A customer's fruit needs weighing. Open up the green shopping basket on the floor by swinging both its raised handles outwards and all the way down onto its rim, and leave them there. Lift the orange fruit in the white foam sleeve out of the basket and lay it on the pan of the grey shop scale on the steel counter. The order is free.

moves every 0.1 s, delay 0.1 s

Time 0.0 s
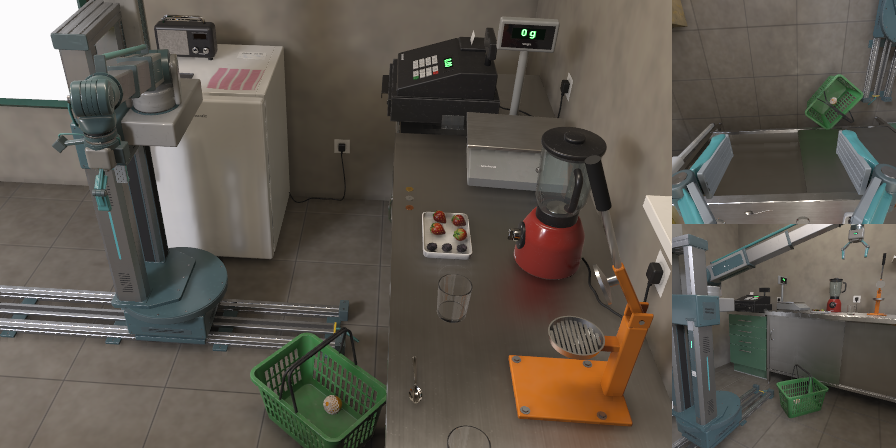C536 R380700556500600500509500600096e376651579

hold
R500501500
R500504500e500504500
R500508500e500508500
R500513500e500513500
R500518500e500518500
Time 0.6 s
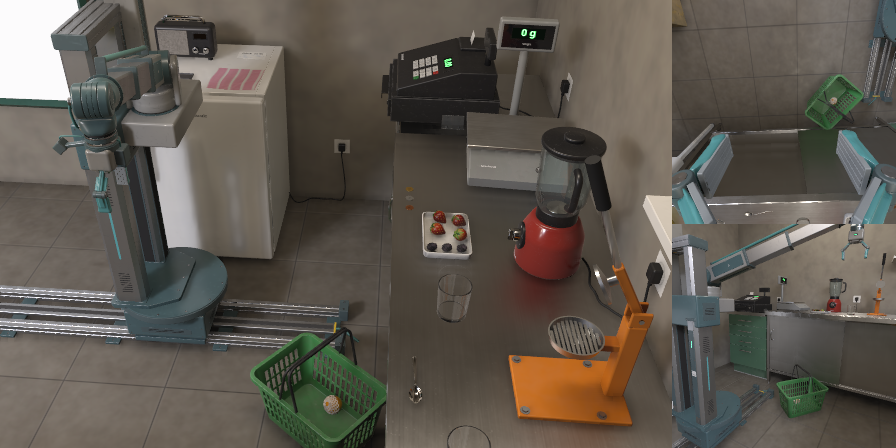C536 R380701556500600500509500600096e376652579

R500522500e500522500
R500527500e500527500
R500530500e500530500
R500533500e500533500
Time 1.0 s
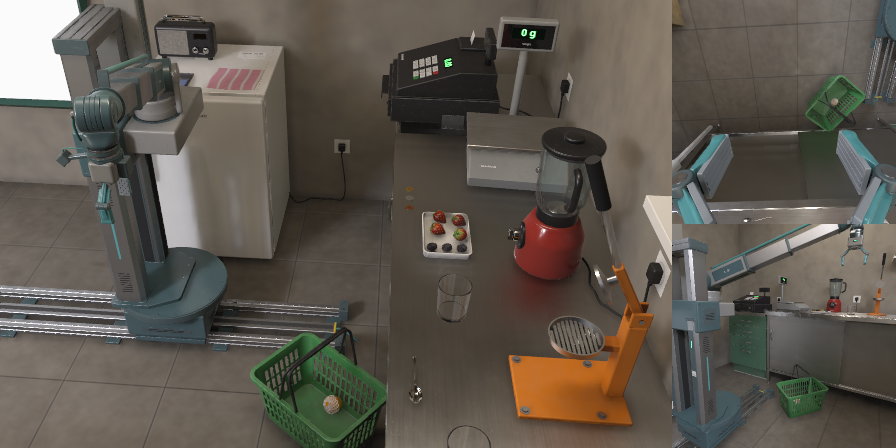C536 R380709556500600500509500600096e376659579

R500532500e501532500
R500529500e500529500
R500528500e500528500
R500527500e500527500
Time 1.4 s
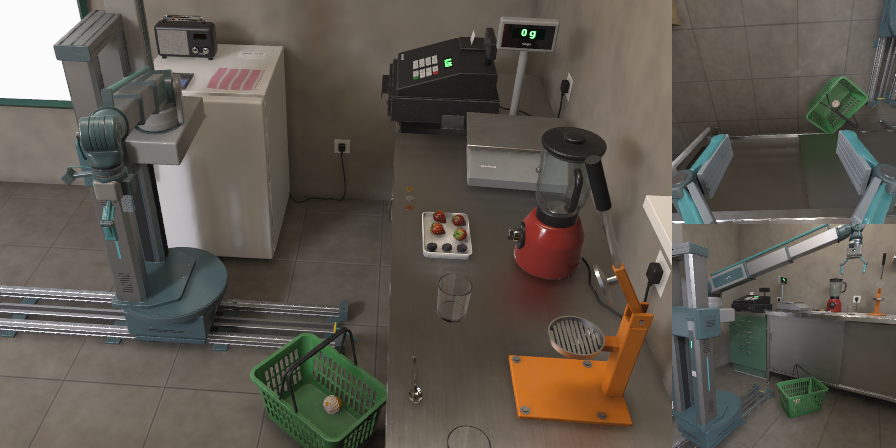C536 R380720556500600500509500600096e376670580

R500528500e500528500
R500528500e500528500
R500528500e500528500
R500527500e500527500
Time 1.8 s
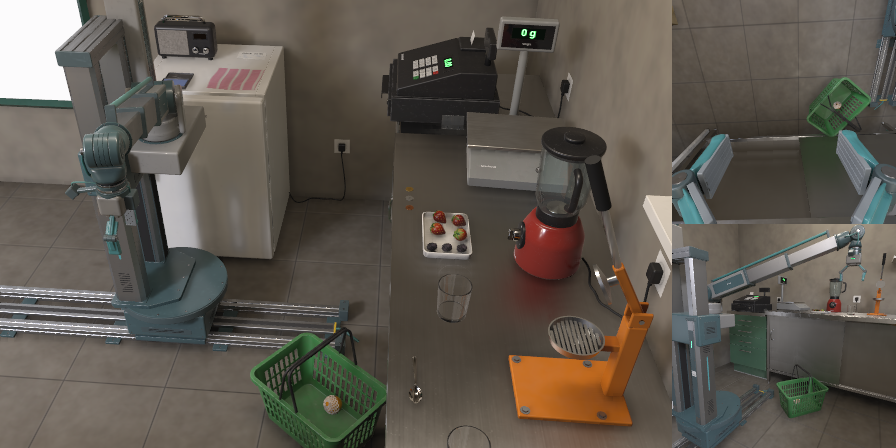C536 R380730556500600500509500600096e376680580

R500525500e500526500
R500526500e500526500
R500528500e500528500
R500530500e501530500
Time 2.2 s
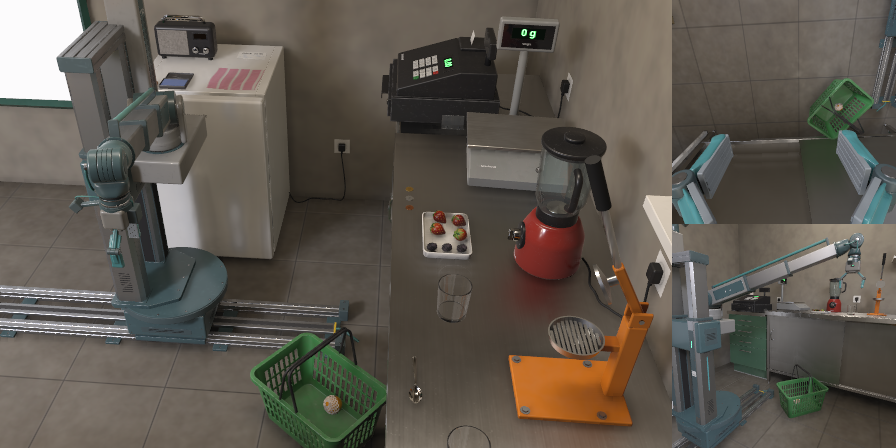C536 R380739556500600500509500600096e376689580

R500528500e500528500
R500526500e500526500
R500526500e500526500
R500527500e500527500
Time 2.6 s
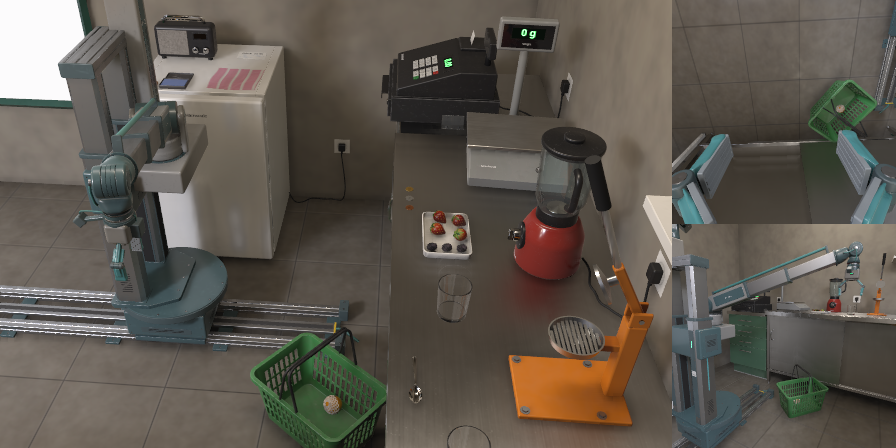C536 R380748556500600500509500600096e376699580

R500527500e500527500
R500526500e500526500
R500526500e500526500
R500526500e500526500
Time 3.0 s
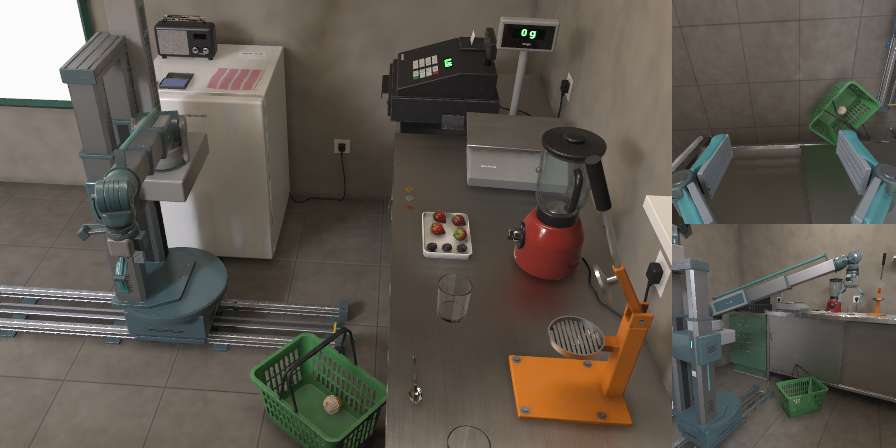C536 R380758556500600500509500600096e376708580

R500526500e500526500
R500526500e500526500
R500526500e500526500
R500525500e500525500
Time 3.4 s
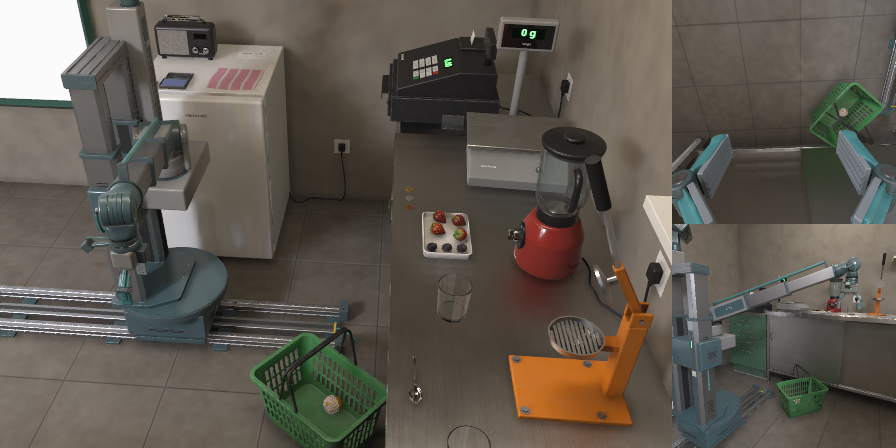C536 R380766556500600500509500600096e376717580

R500525500e500525500
R500525500e500525500
R500525500e500525500
R500523500e500523500
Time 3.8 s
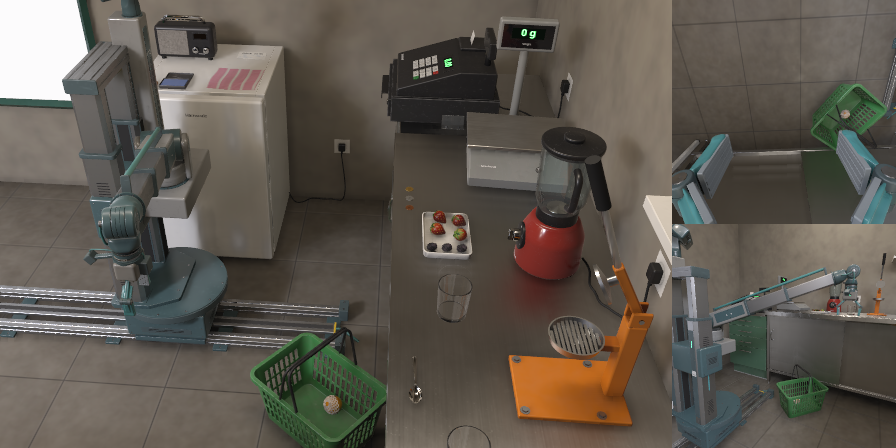C536 R380775556500600500509500600096e376725579

R500519500e500520500
R500515500e500515500
R500510500e500510500
Re500505500
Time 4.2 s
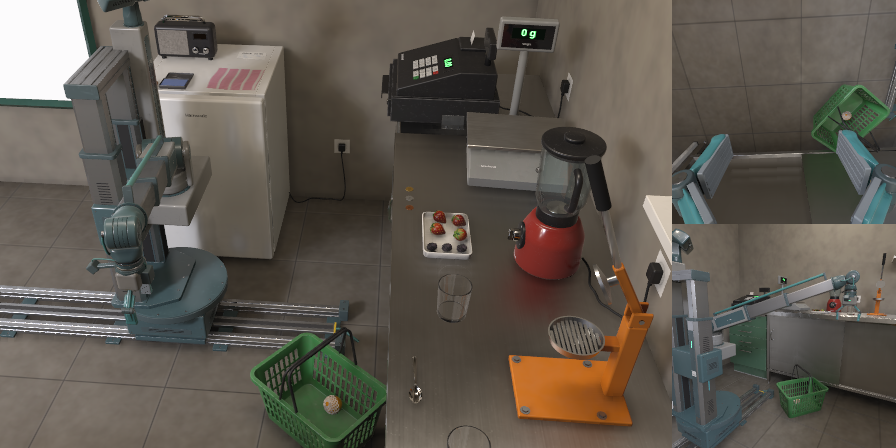C536 R380781556500600500509500600096e376732579

hold
hold
hold
hold
R501503501500500500460
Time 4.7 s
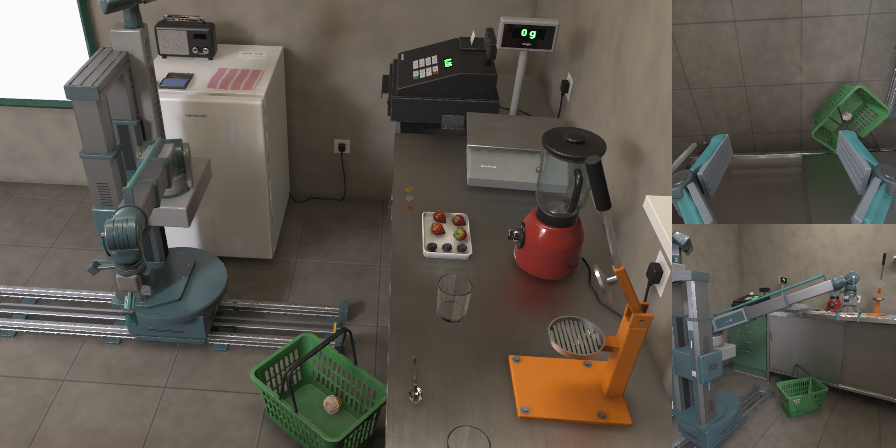C536 R380782556500600500509500600096e376734579

R505511504500498499460
R510522509501496497460
R517537515502493495460
R522547520502492494460
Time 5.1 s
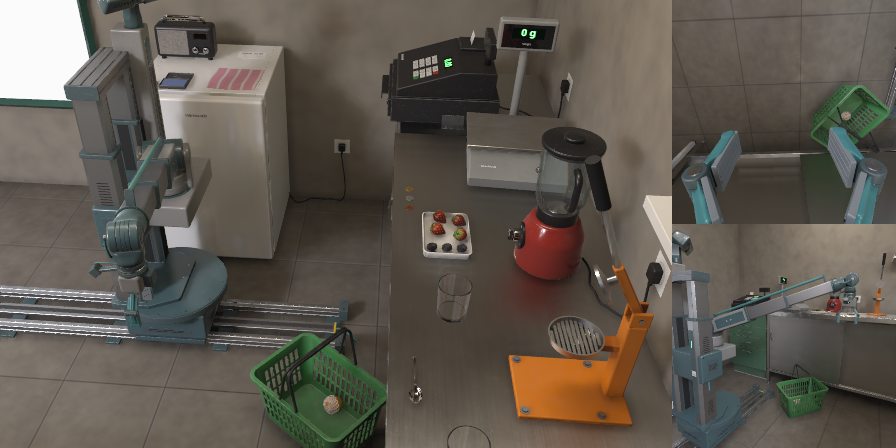C536 R381785557501600500507500600077e377736580

R526555523502490493471
R527558524503490493500
R527559524503489493500
R527559524503489493500
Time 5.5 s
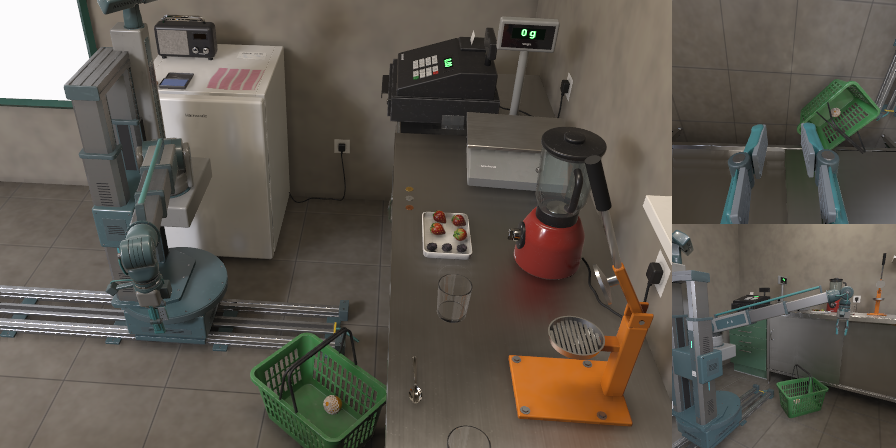C536 R389802565508600504496497600034e380752586

R527559524503489493500
R527558524503490492500
R527558524503490492500
R526559524502490493500
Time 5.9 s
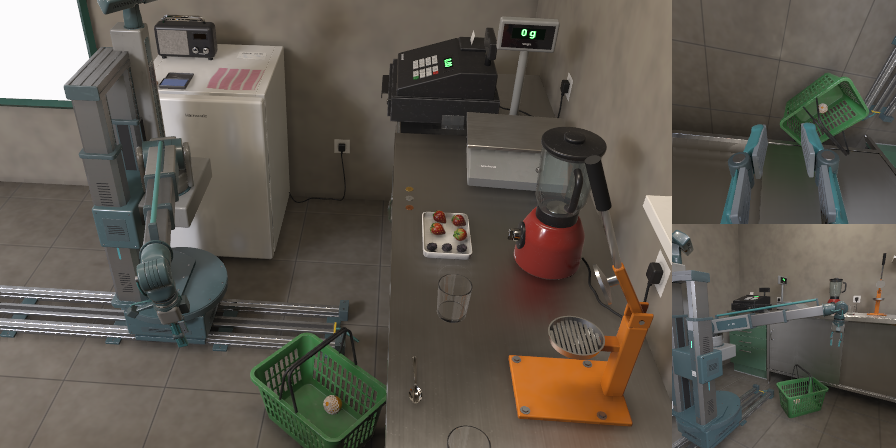C536 R398823573516598509483494598034e384771592

R527559524502489493500
R527559524502489493500
R527558525503489493500
R527558524503490492500
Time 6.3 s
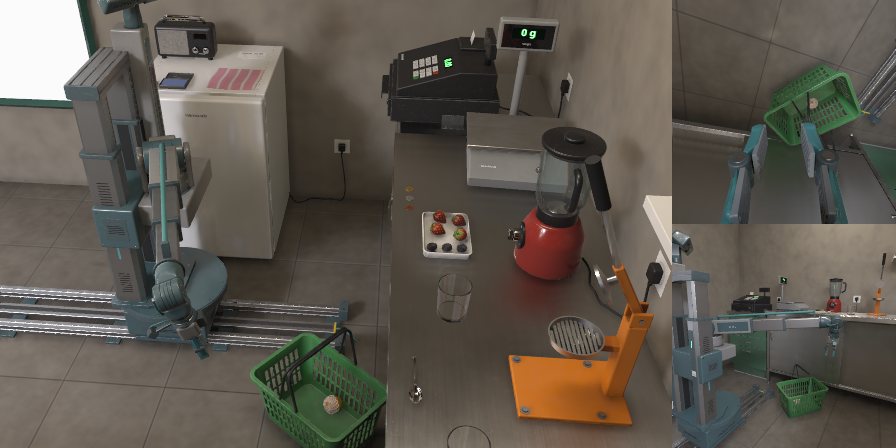C536 R408843581523596514471493595034e389790597

R527558525503490492500
R527559524503490493500
R527559525503489493500
R527558524503489493500
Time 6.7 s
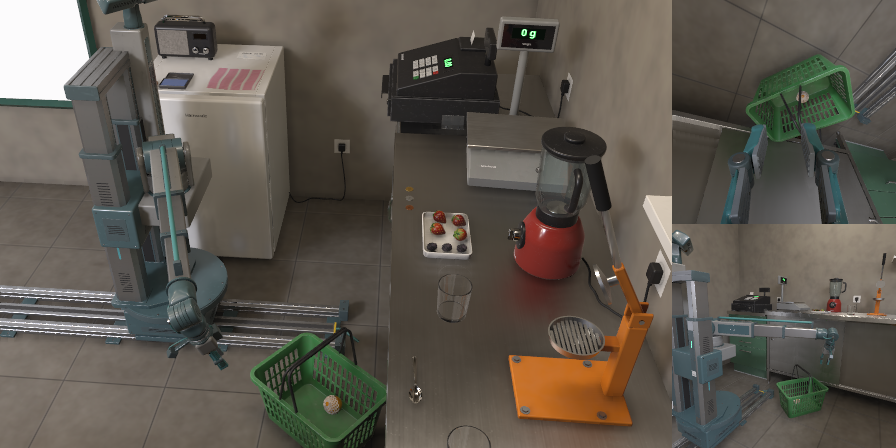C536 R417863589529593520458493591034e394809602

R527558524502489492500
R527558524502490492500
R526559524503490493500
R526559524503490493500
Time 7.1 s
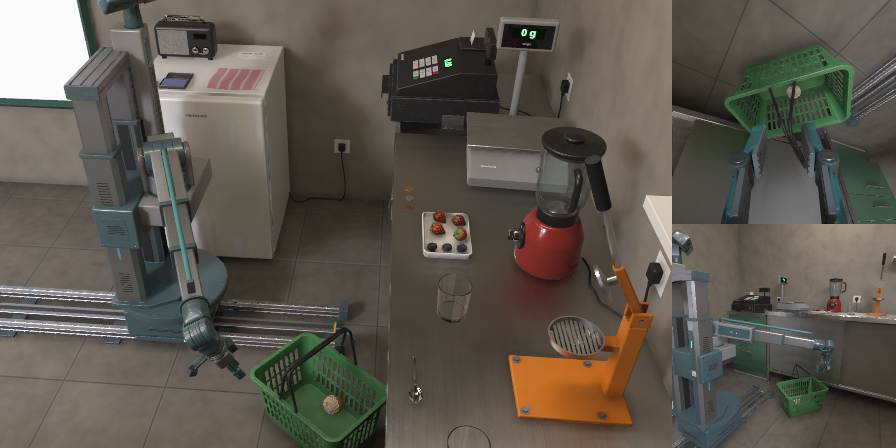C536 R426883597534590527446495584034e400828605

R527558525503490493500
R526558525502490493500
R525556523502490493500
R524552522502490494500
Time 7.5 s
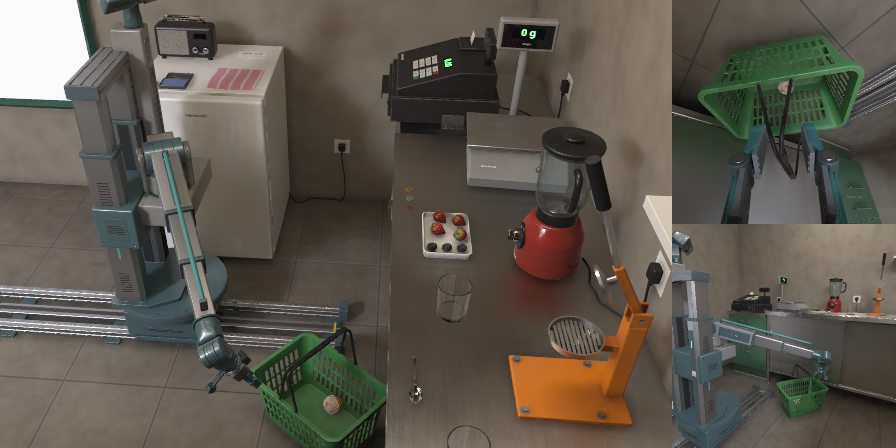C536 R435903606538586535437497577034e406848609

R520542517502492495500
R514531513502494496500
R508517507
R504508504
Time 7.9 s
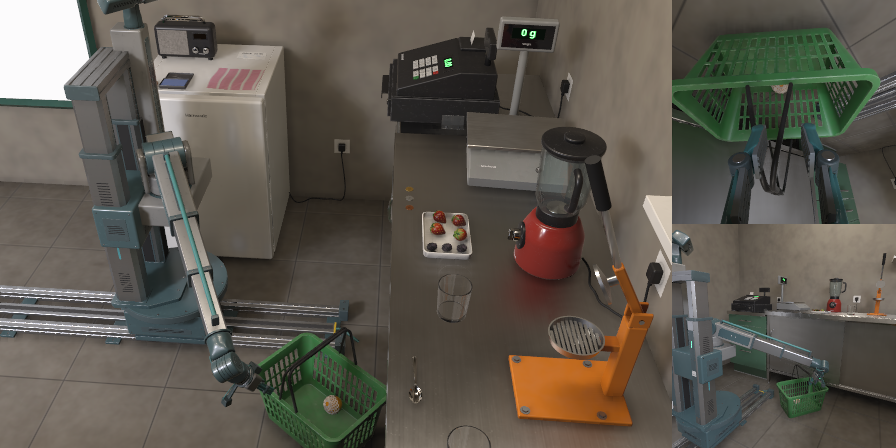C536 R443919612539583541429499570034e412864611

R501502501
hold
hold
hold
R505508505
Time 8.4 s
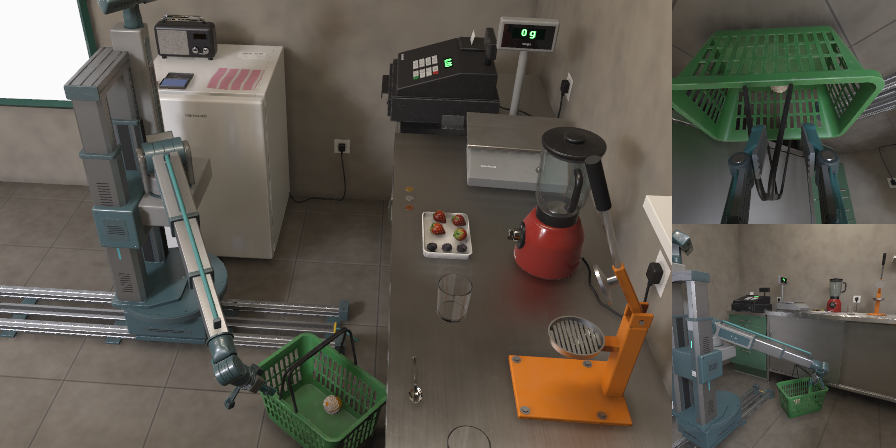C536 R444921613540582542428500569034e412866611

R512517511
R519526517
R522529520499500500500
R523524522
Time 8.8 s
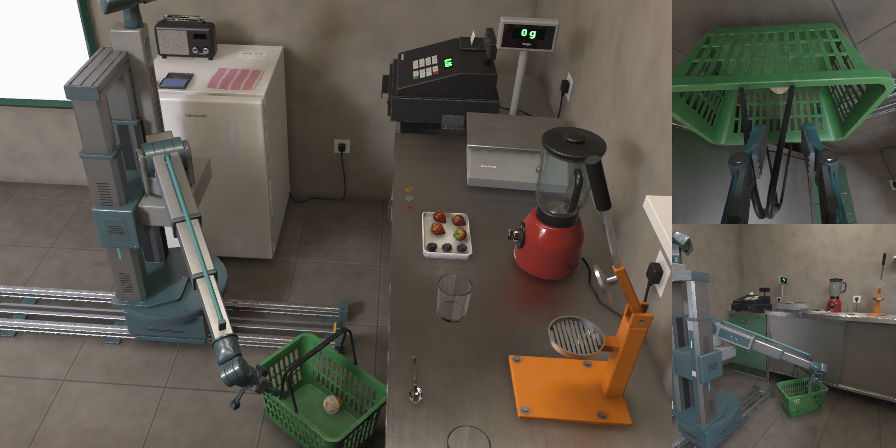C536 R448927617540582542428500569034e415870614

R522516523
R515504523498500501500
R508493523496500504500
R498478521492500507500
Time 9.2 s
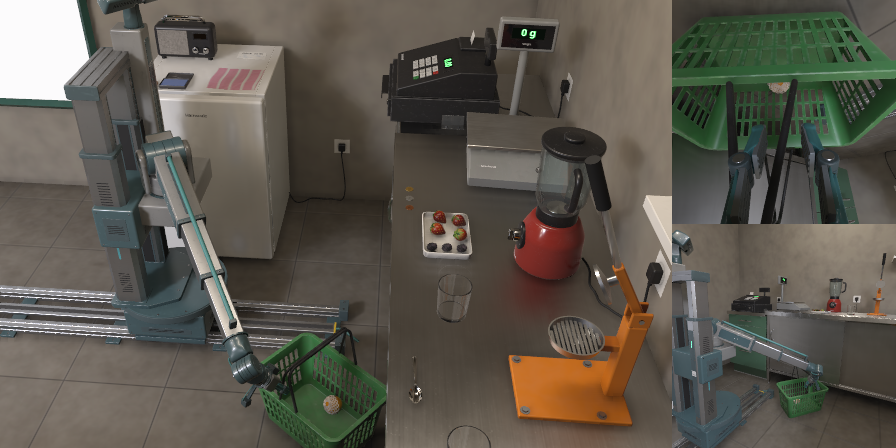C536 R454931625539583540428500569034e422875621

R492466518489500510500
R493459515486500513500
R498458512484500515500
R505461512483500516500
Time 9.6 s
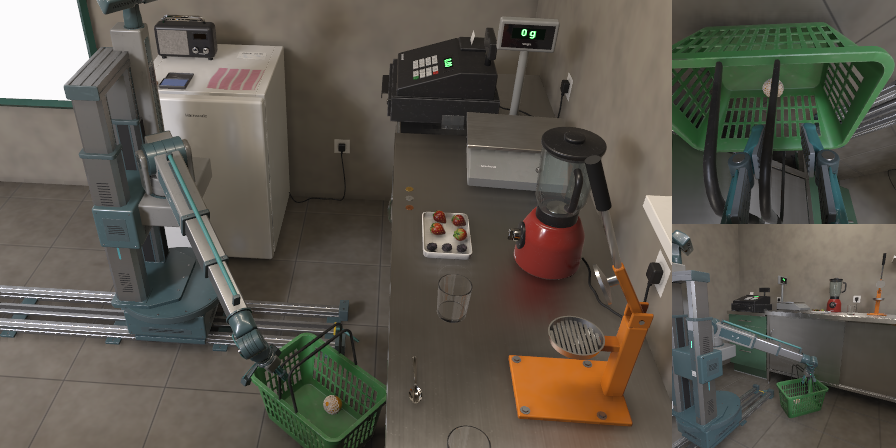C536 R453920631528592529428500569034e424862633

R511466514483500516500
R517475518484500516500
R521483522485500515500
R520490521488500512500
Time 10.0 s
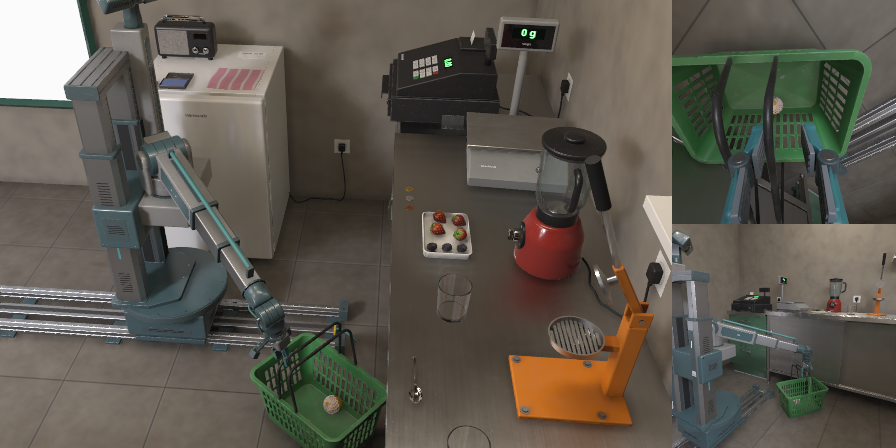C536 R457910636510599510428500569034e435847648

R516494516491500508500
R509497509495500504500
hold
hold
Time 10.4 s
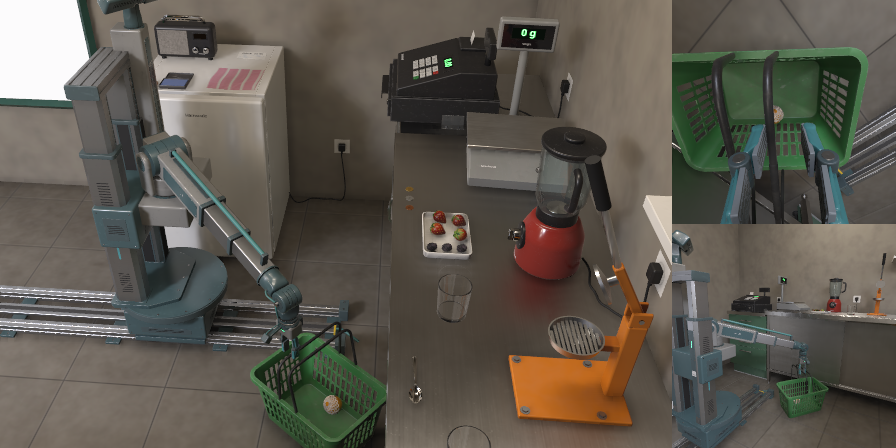C536 R462907641500600500428500569034e445844659

R500500501500500500500
hold
hold
hold
R491503508500500500474
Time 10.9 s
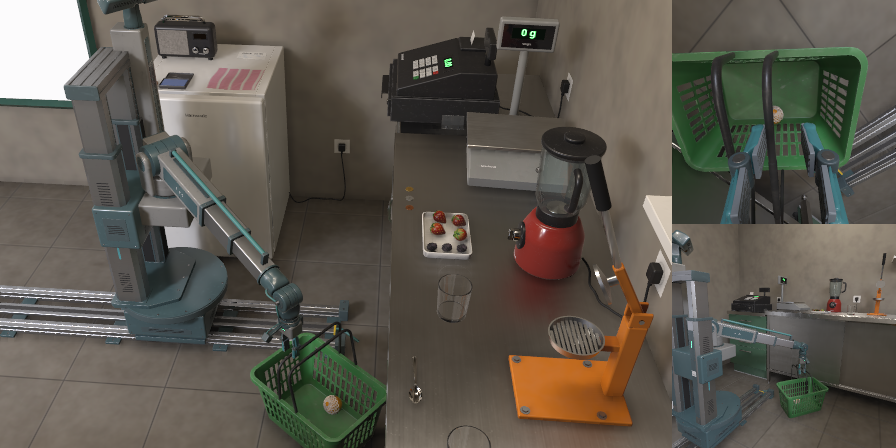C536 R462907641500600500428501569034e446844660

R482506517501500501500
R469512529
R462518535
R459526539500500500500
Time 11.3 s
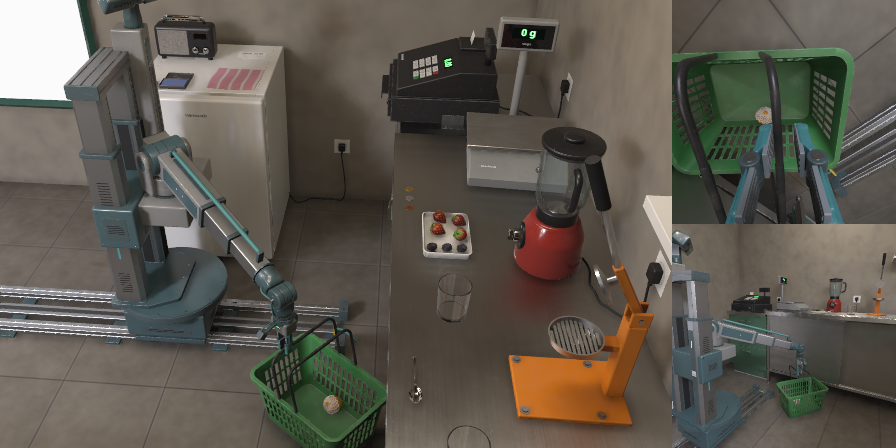C536 R455910647499600500428499569014e441845664

R459534539
R462542536
R466549532
R472554526
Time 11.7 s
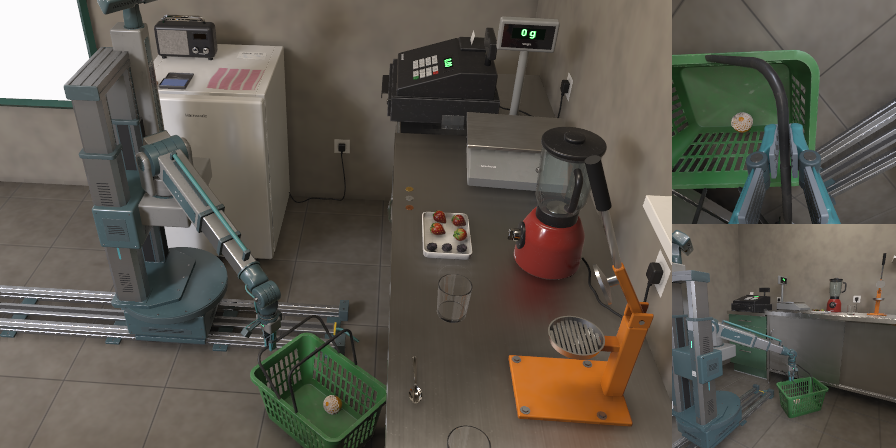C536 R442922660500600500428500569010e428854677

R478556521
R485551514
R491543509
R495534505
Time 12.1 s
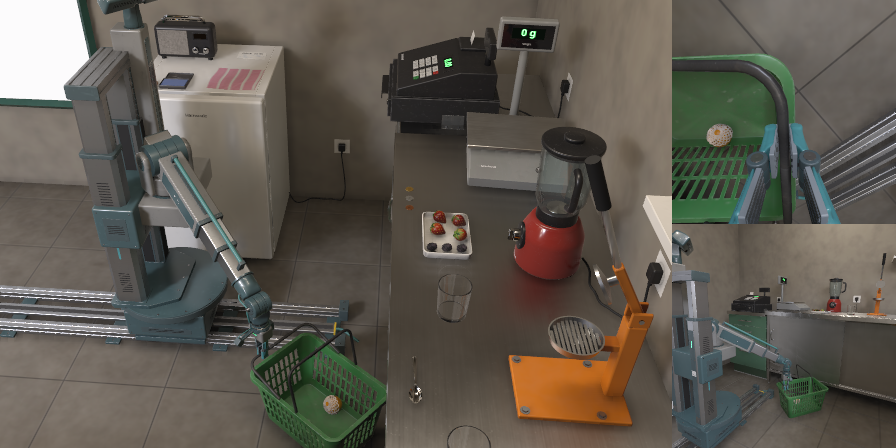C536 R434940667500600500428500569009e421869684

R497526503
R498517502
hold
hold
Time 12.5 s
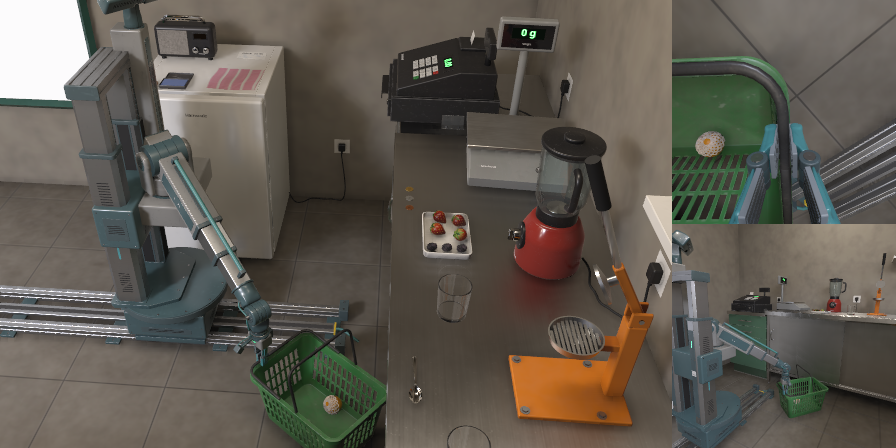C536 R433949668500600500428500569009e420878684

hold
R500500500500500500525
R500497500
R500487500
R502473498
R509458492
